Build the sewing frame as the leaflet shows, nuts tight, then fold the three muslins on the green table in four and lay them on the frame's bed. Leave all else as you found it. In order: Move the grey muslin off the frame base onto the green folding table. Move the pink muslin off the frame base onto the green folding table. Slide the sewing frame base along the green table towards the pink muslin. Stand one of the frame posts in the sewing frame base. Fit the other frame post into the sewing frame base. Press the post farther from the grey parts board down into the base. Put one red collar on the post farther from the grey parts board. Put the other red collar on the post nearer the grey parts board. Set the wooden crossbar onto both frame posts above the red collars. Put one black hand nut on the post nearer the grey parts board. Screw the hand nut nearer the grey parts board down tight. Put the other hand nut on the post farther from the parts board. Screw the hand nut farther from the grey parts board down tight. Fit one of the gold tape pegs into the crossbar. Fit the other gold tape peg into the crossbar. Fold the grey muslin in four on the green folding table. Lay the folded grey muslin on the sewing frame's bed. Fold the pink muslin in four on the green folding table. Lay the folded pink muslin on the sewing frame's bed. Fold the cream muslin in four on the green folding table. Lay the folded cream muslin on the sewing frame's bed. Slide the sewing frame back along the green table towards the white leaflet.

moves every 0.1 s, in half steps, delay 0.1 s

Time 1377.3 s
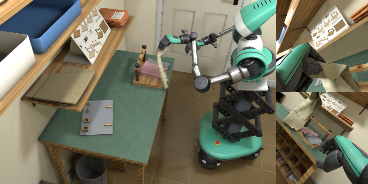C543 R606799693445582484421442477029t515525624i521569625m504569625r488569621l473571610e728748731 L540743629431572491571570510000t513463625i517450625m504452626r488453621l473451609e601768561

L528492495500484500500
L527492493500484500500
L527492493500484500500
L527494493500484500500
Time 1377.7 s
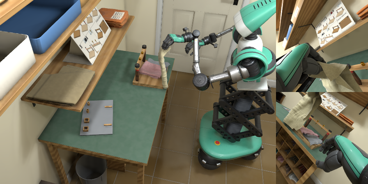C543 R606799693445582484421442477029t515525624i521569625m504569625r488569621l473571610e728748731 L546742627433572483570569518000t513463625i517450625m504452626r488453621l473451609e601767565

L528496495500482500500e508510535
L528498495500480500500e528536556
L528500495500478500500e542550568
L528500495500476500500e548544567
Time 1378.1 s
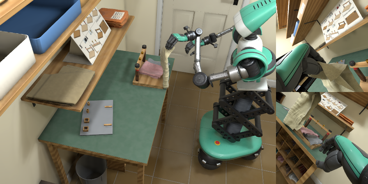C543 R606799693445582484421442477029t515525624i521569625m504569625r488569621l473571610e728748731 L552741626435572475567569527000t513463625i517450625m504452626r488453621l473451609e603770572

L528500495498476500500e545534561
L525500494498478500500e541526554
L521500494500482500500e533518541
L515500495500486500500e523510529
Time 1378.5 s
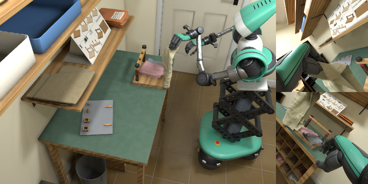C543 R606799693445582484421442477029t515525624i521569625m504569625r488569621l473571610e728748731 L557741624440572465562569537000t513463625i517450625m504452626r488453621l473451609e613778585

Le513504516
L504500499
hold
hold
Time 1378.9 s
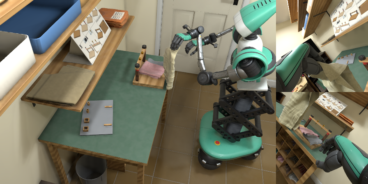C543 R606799693445582484421442477029t515525624i521569625m504569625r488569621l473571610e728748731 L559741624442572462560569540000t513463625i517450625m504452626r488453621l473451609e616779589

hold
hold
hold
hold
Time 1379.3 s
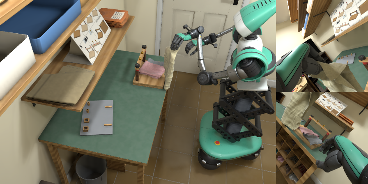C543 R606799693445582484421442477029t515525624i521569625m504569625r488569621l473571610e728748731 L559741624442572462560569539000t513463625i517450625m504452626r488453621l473451609e616779589

hold
hold
hold
hold
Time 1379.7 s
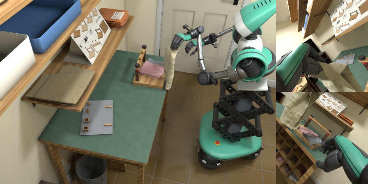C543 R606799693445582484421442477029t515525624i521569625m504569625r488569621l473571610e728748731 L559741624442572462560569539000t513463625i517450625m504452626r488453621l473451609e616779589

hold
hold
hold
hold
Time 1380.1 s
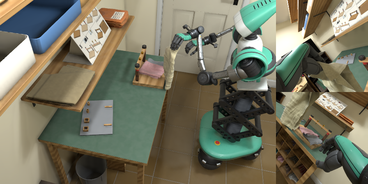C543 R606799693445582484421442477029t515525624i521569625m504569625r488569621l473571610e728748731 L559741624442572462560569539000t513463625i517450625m504452626r488453621l473451609e616779589

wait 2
L496500501
L490500504
L485500505e489490496
L481502507e485486494
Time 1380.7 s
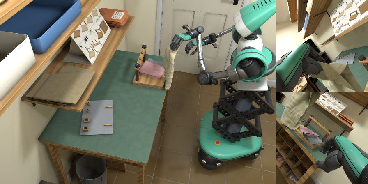C543 R606799693445582484421442477029t515525624i521569625m504569625r488569621l473571610e728748731 L558741624442572462560569539000t513463625i517450625m504452626r488453621l473451609e616779589

L477502508e485486494
L475502508e487486496
L473502509e487486496
L473502509e487484496
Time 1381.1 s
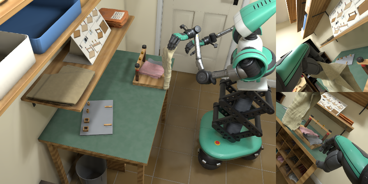C543 R606799693445582484421442477029t515525624i521569625m504569625r488569621l473571610e728748731 L553742626442572462560569540000t513463625i517450625m504452626r488453621l473451609e613776588

L475502508e487484496
L475502508e487484496
L475502508500504500500e489488494
L473502509500508500500e488490490
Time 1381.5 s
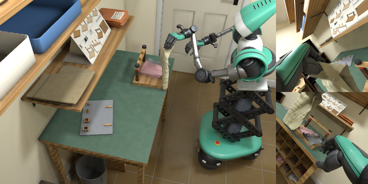C543 R606799693445582484421442477029t515525624i521569625m504569625r488569621l473571610e728748731 L548743628442572462560569540000t513463625i517450625m504452626r488453621l473451609e610773587

L473502507500510500500e488492486
L472502505500512500500e489494484
L477500506502514502500e493498485
L479500506502516502500e495502483
